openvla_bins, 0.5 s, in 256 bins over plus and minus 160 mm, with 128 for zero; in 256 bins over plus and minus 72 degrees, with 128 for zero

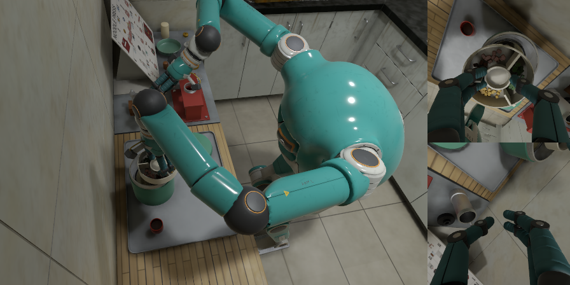R -176 -150 909, -68 58 44, -32 30 -90, 15, tips 0 -16 146, 12 16 147, -12 16 147. L -157 57 817, -8 59 81, -67 -63 39, 38, tips 0 27 145, 12 -27 146, -12 -27 146. Base. Camera 869, 8 -59 -80

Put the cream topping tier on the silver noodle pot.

129 114 137 129 121 130 30 128 128 128 128 128 128 128 128 128 114 122 132 128 128 128 46 128 128 128 128 128 128 128 128 128 128 128 128
